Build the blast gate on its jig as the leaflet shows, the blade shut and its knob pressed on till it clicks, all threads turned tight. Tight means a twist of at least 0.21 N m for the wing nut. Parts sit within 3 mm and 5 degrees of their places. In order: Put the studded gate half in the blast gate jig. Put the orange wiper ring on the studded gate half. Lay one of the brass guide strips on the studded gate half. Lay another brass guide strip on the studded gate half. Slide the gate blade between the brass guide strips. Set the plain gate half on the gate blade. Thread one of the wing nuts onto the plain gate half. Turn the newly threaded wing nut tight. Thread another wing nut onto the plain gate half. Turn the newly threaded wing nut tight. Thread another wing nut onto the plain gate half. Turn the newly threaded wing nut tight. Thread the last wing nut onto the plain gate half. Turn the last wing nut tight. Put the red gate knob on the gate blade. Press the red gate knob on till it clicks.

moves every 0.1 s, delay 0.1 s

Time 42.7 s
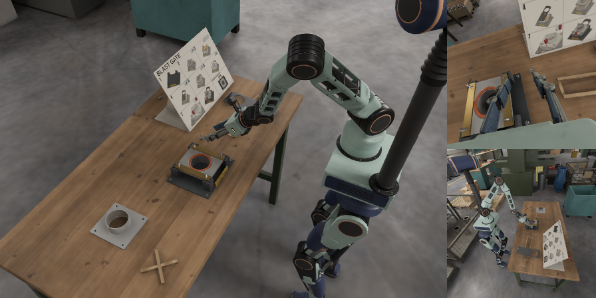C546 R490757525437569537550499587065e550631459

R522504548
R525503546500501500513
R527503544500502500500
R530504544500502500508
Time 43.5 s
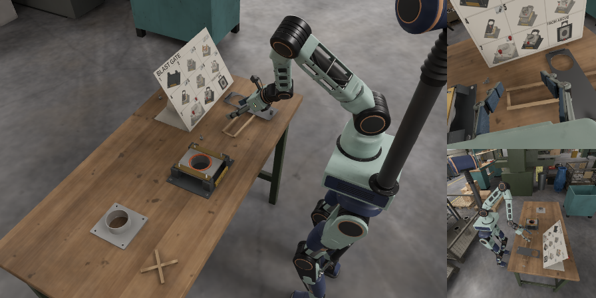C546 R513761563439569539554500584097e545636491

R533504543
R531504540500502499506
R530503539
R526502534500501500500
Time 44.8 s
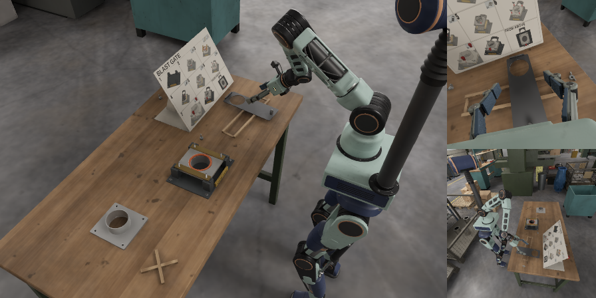C546 R535763590440569541557500582109e550644517

R497521497499501499500
R497526497
R497524498
R499519499
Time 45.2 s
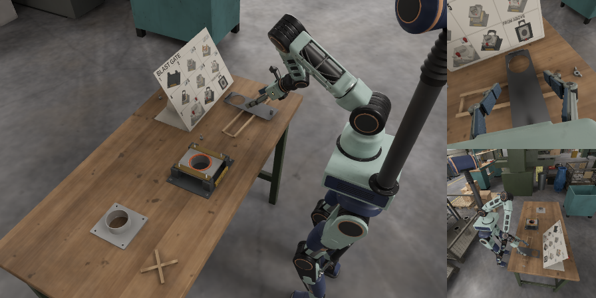C546 R534771589441570541557500582109e546649519

R500514499
R501508500
hold
R500500500
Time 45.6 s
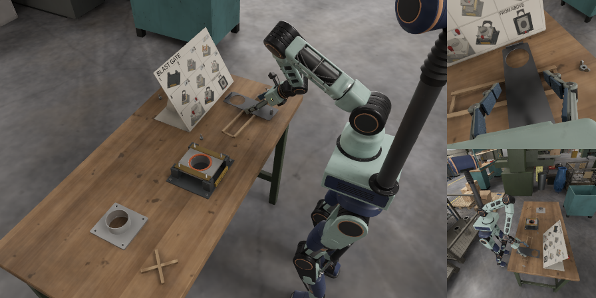C546 R534777589441570541557500582109e544655521

R500499500500500500460
R500500500500500500460
R500500500500500500460
R500500500500500500460
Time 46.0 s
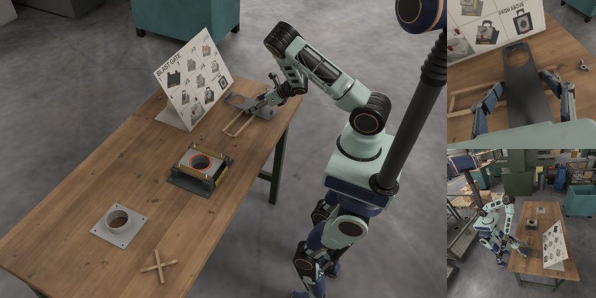C546 R534777589441570541557500582098e544655521

R500500500500500500460
R500500500500500500490
R500500500500500500490
R500500500500500500490
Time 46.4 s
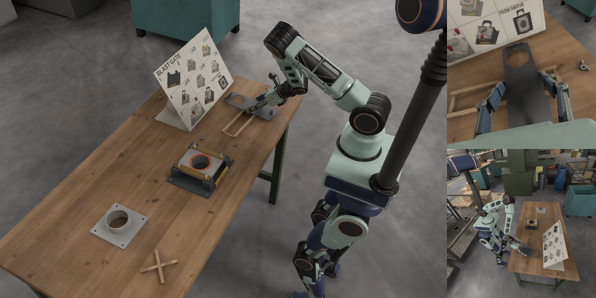C546 R534777589441570541557500582091e544655521

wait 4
R495492494
R490484486
R481480473500499500500
R475483463500498501500
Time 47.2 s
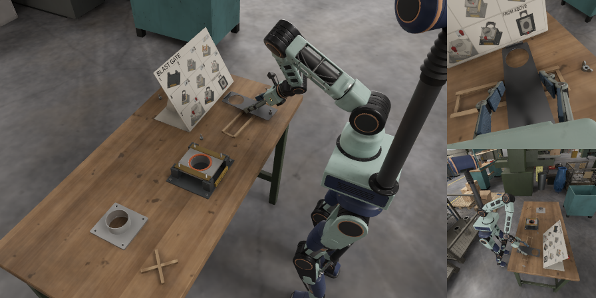C546 R532774586442570541557500582090e544651517

R472486458
R471487457500498501500e499480464
R470487456e502480464
R471487458500498500500
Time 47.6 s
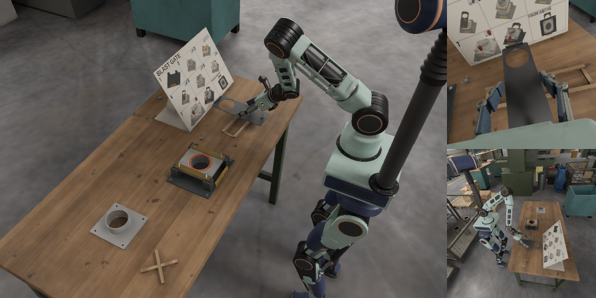C546 R520768569441570540556500583090e543642501

R471487458500498500500
R470486456500497501500
R471487457
R472487457499498501500
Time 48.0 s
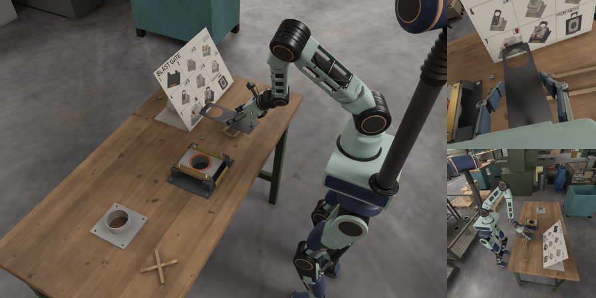C546 R508763553440570539554500584090e545635484

R472487456499498501500
R473486455500498501500
R475488455500498501500
R475490453500497501500
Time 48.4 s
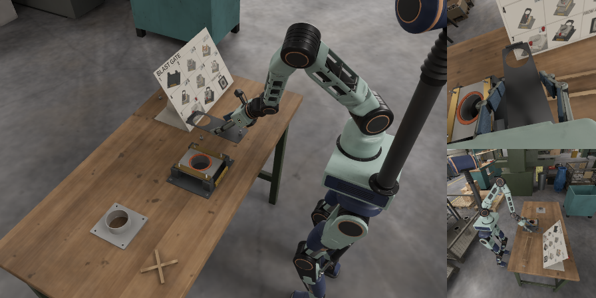C546 R496758535439570537552500585090e549630468

R476493453
R477495453500498501500e509502467
R477497453500498501500e508505468
R478499457500498501500e507508469
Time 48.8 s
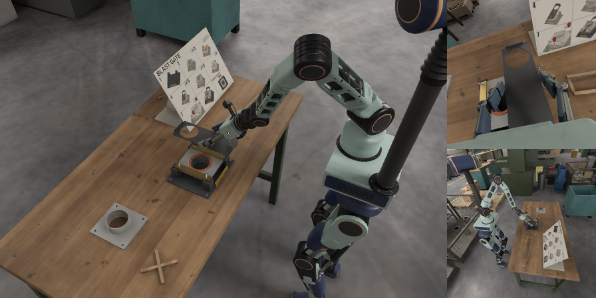C546 R483755512437570535549500587090e554629453

R484502467500498500500e504509476
R490504479e501508485
R496502490e500504494
hold
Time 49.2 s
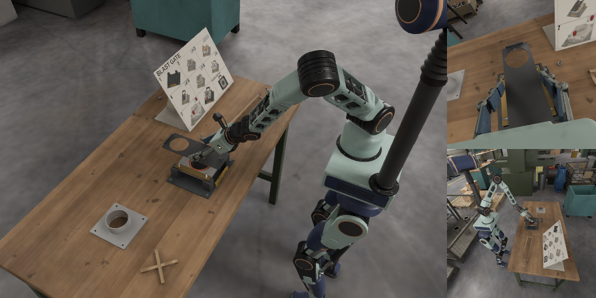C546 R476756498437569534548500588090e555633442

hold
R500499500
R500500500
R500506500501501499500
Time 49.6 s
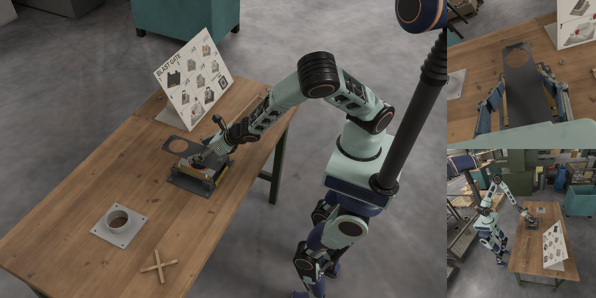C546 R475756497436569534547500588090e555633441

R500513499
R500516499
R501514500
R501511500
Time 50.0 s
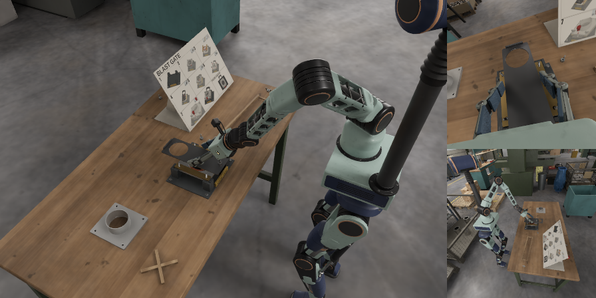C546 R475760497437570535548499588090e552638439

R501510499
R500506499
hold
R501501500500500499500
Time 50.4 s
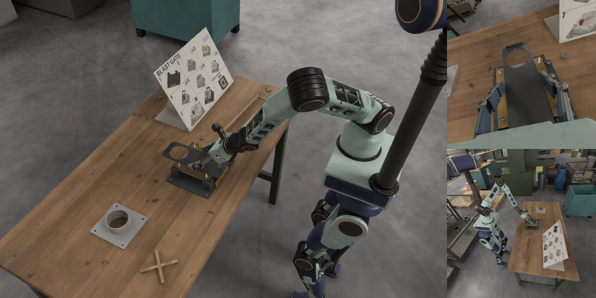C546 R475765497437569535548499588090e550641438

hold
hold
hold
R501501500500500500510
hold
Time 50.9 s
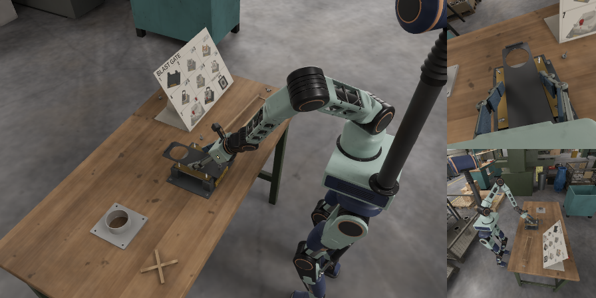C546 R475765497438570535548499588090e550641438

hold
hold
R500498500
R500490500
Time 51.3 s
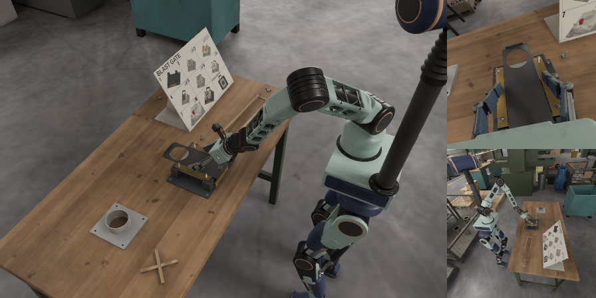C546 R475766497438570535548499588101e550641438

R500481500
R500477500
R499479500
R499488500
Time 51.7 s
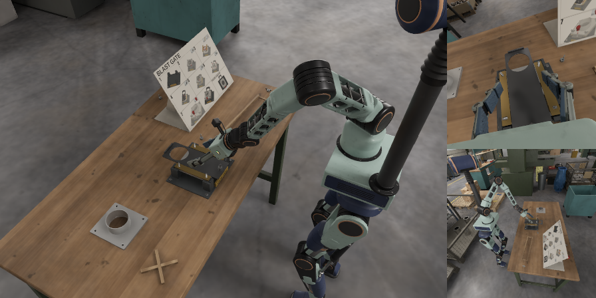C546 R475760497437570535548499588101e554636439

hold
hold
hold
R491499492500497500500
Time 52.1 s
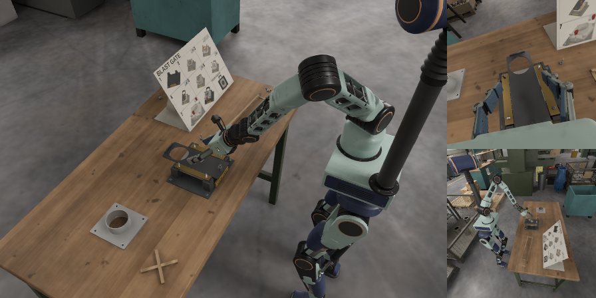C546 R475756497438570535548499588101e556634439

R481499483500494501500
R471499474500491502500e495503503
R464499467500488502500e492505506
R459498463500486503500e490506506
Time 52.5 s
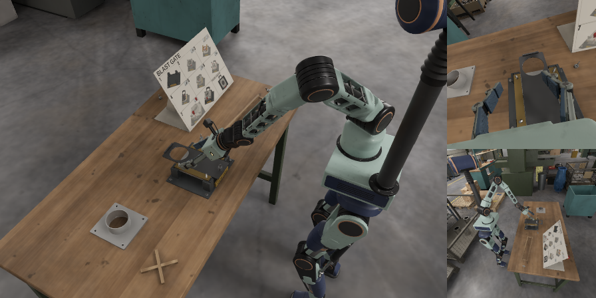C546 R468756490434569530541500591101e555635440

R459498463500486503500e488508507
R460500463500486503500e487509509
R459501462500486503503
R458502462500486503500
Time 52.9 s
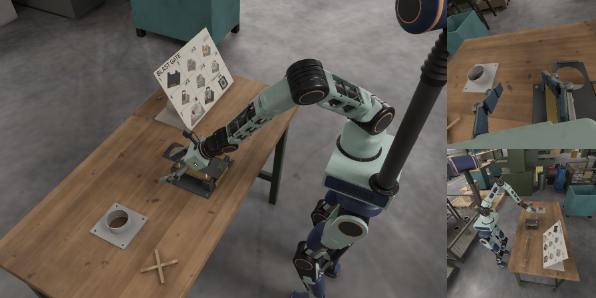C546 R447756472426566514519500598101e550639442

R459502462500486503500e483517508
R460503463500486503500
R459504462499486503500
R459503463499486503500
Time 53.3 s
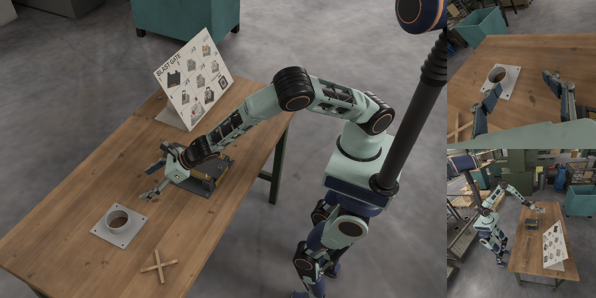C546 R429757456423563499499500600104e542646445

R460503464500486503500
R462503465500486503500
R466503469499488503500
R476501480499491503500
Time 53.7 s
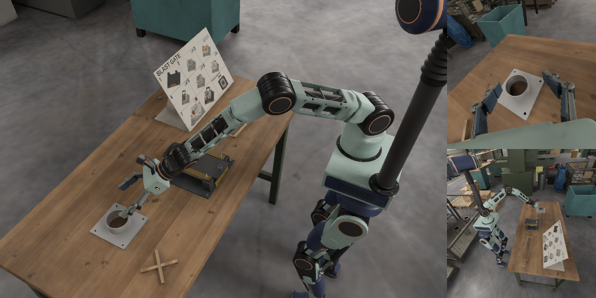C546 R411759440422561483479500598104e533657455

R485500488500494502500
R493499494
hold
R500500500
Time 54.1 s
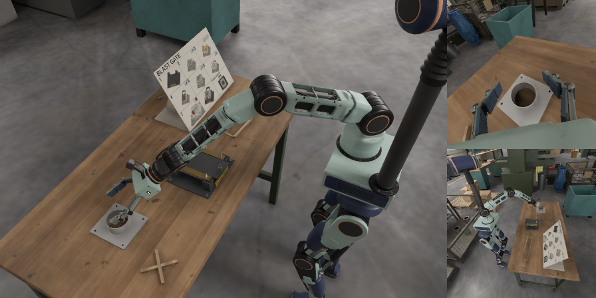C546 R406760435423559478472499596104e529664462

hold
R500502500
R501511497499499500500
R501520495499499499500
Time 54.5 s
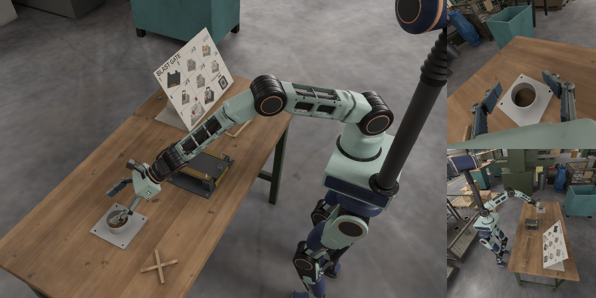C546 R406760435422559477472500596104e529664462

R500526496
R500524497
R501523498
R500520499
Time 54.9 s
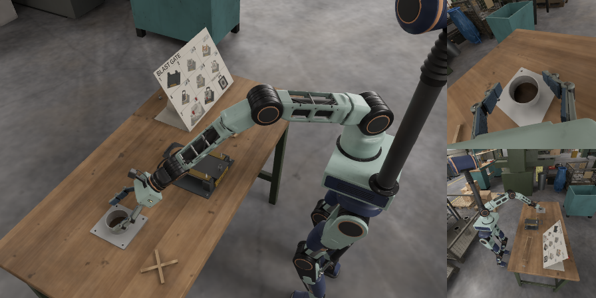C546 R406771433423560476471501596104e527671460

R499517500e496514503
R500515500e497512503
R500509501e499507500
R501503499500499500500e500502499
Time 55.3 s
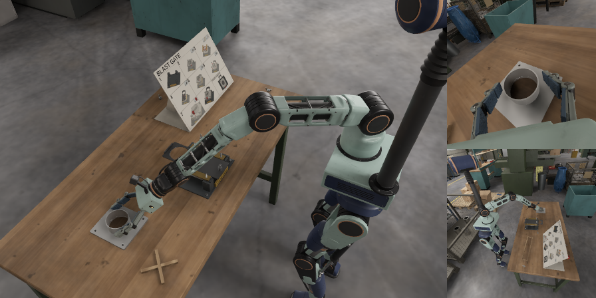C546 R406778433423559476471501596104e525678460

hold
R500501500500500500460
R500500500500500500460
R500500500500500500460
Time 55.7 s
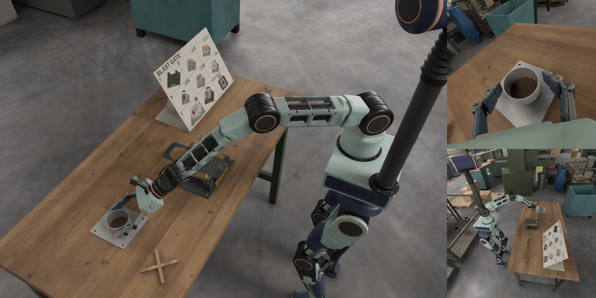C546 R406778433423559476470501595100e525678459

R500500501500500500460
R500500500500500500460
R500500500500500500490
R500500500500500500490
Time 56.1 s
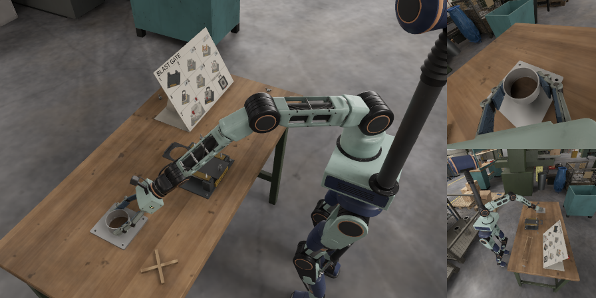C546 R406778433423559476470501595079e525678459

R500500500500500500490
hold
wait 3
R502489502
R506478505
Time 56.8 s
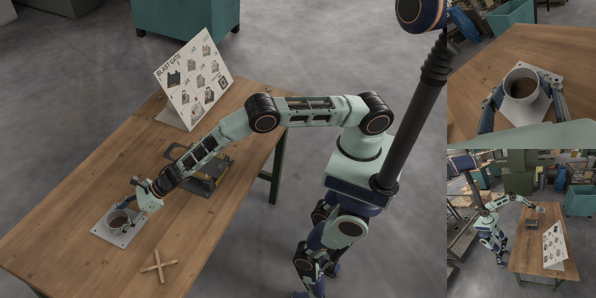C546 R406778433423559476470501596078e525678459

R517470513500500500500
R530472524
R537477531
R539481533e515460511
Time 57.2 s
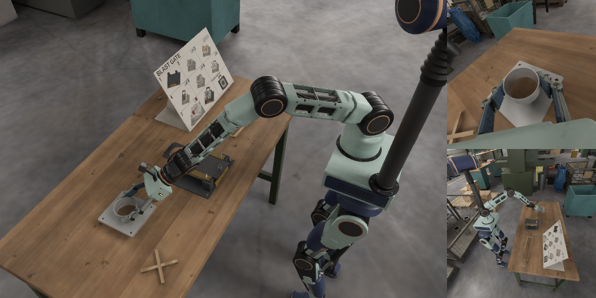C546 R416767441423559476471501596078e529664460

R539484533500500500500e514465514
R539485534e515468514
R539484533e516470515
R541484535e517471517
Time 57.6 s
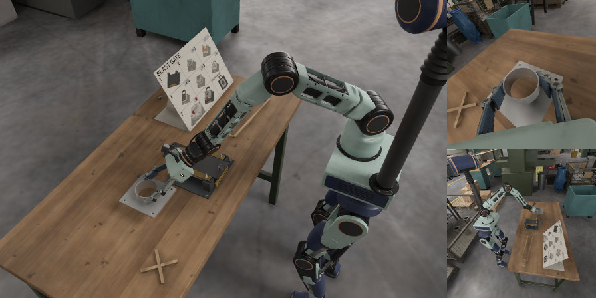C546 R431761454423559476471501596078e536648464

R540483534e517474517
R540485534e518476518
R540487534500500501500e517479519
R540488535
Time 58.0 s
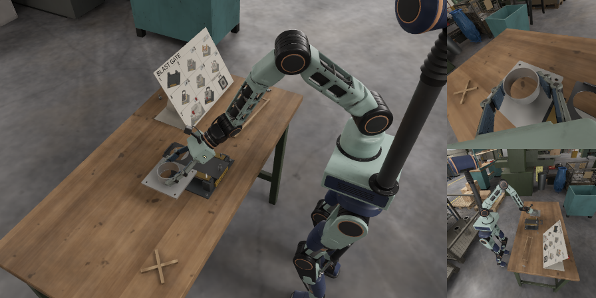C546 R452754470423559476471501596078e544636471

R540491535
R541494536
R541496535
R542497536
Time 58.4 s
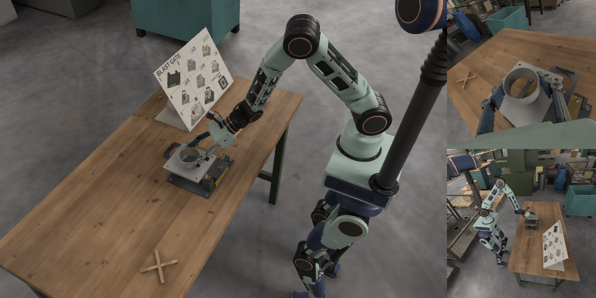C546 R470751485423559476471501596078e550629479

R541498535
R539500534
R529503526
R519505516
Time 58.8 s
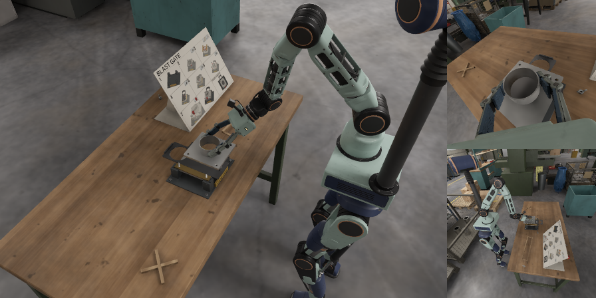C546 R487750499423558476471501596078e554626488

R509504508
hold
hold
hold
hold
